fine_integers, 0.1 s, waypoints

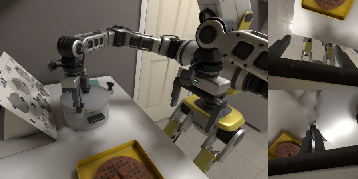R 551 -181 165, 0 0 -100, -55 -83 0, 9. L 320 130 254, 0 0 -100, 0 -100 0, 110. Base. Camera 638 317 501, -49 -72 -49, -85 52 7
55088,-18144,16548,-30065,9056,20,891,31993,13001,25427,31415,4,24,11000,0,0,0

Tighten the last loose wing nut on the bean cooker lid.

55088,-18140,16048,-29231,11459,13,46,31989,13003,25429,31416,4,25,11000,9,-1,0
